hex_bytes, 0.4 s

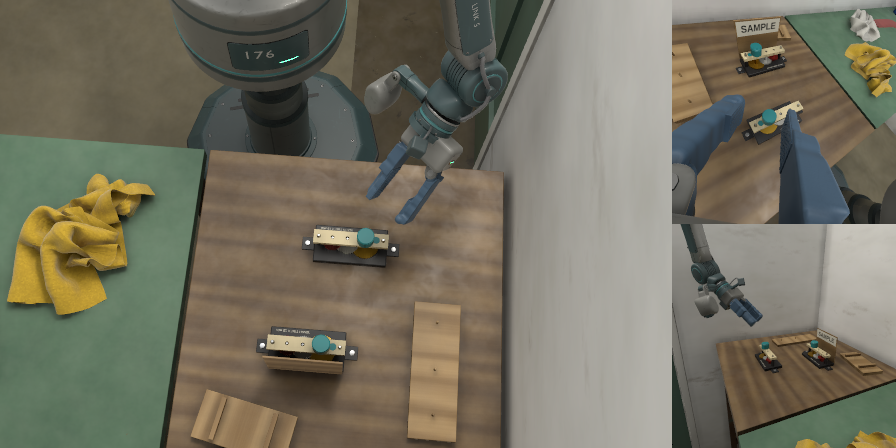R 67 1157 452, -54 68 -50, -68 0 73, 49. Base. Camera 1315, 0 94 33, 100 0 0

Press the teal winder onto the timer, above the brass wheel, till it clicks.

done
